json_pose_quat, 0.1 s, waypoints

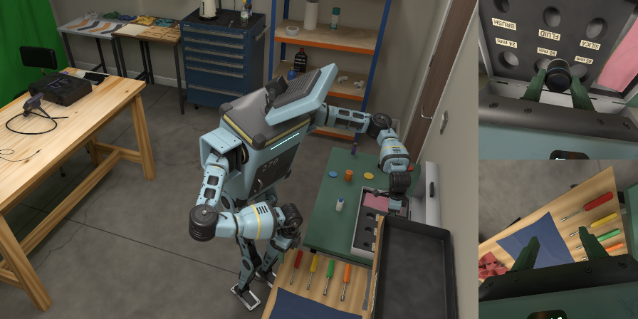R 393 -245 978, 1 0 -100, -21 98 0, 70. L 546 267 939, 8 4 -100, -46 89 0, 43. Base. Camera 959 -985 2192, -58 51 -63, 66 75 0
{"right": {"position": [0.393, -0.245, 0.978], "rotation": [0.003, -0.108, 0.994, 0.001], "gripper": 0.070}, "left": {"position": [0.546, 0.267, 0.939], "rotation": [0.042, -0.235, 0.971, 0.010], "gripper": 0.043}, "base": [0.000, 0.000, 0.000]}

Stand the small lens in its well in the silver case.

{"right": {"position": [0.392, -0.245, 0.978]}, "left": {"position": [0.591, 0.214, 0.939], "rotation": [0.044, -0.239, 0.970, 0.012], "gripper": 0.037}}
